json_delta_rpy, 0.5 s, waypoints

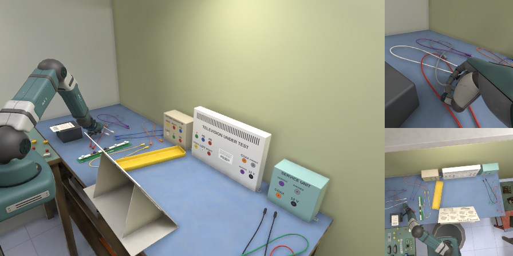R 525 483 18, -7 50 -86, 99 16 1, 0, tips 18 36 106, 19 56 108, 7 45 63. Base. Camera -24 -836 720, 66 62 -43, 70 -71 5

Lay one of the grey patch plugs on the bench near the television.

{"arm": {"position": {"x": -109.6, "y": -35.5, "z": -0.5}, "rotation": {"roll": -12.7, "pitch": -1.9, "yaw": 17.7}, "thumb": {"thumb_x": 0.9, "thumb_y": 6.4, "thumb_z": -2.9}, "index": {"index_x": 0.7, "index_y": -7.3, "index_z": -4.5}, "middle": {"middle_x": 0.0, "middle_y": 0.0, "middle_z": -0.1}}, "base": {"forward": 0.2, "left": 0.0, "turn_left": 0.0}}
